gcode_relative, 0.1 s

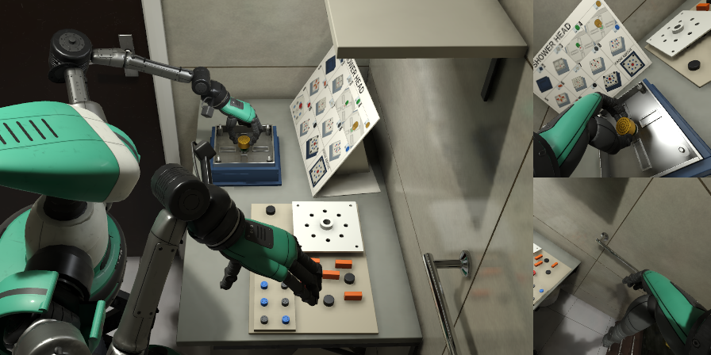R 439 -272 485, 0 0 -100, 100 0 0, 96, tips 15 -12 123, 21 106 124, 4 106 125, -13 107 122, -28 104 102. L 380 517 85, 2 1 -100, -100 -3 -2, 28, tips 14 -26 124, 23 -69 125, 6 -69 125, -10 -43 56, -22 -41 51. Base. Camera 427 -762 1154, 1 72 -69, 100 -1 1

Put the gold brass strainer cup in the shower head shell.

T2 G91 G1 X0.0 Y0.0 Z-2.0 A0.0 B0.0 C0.0 S13.5
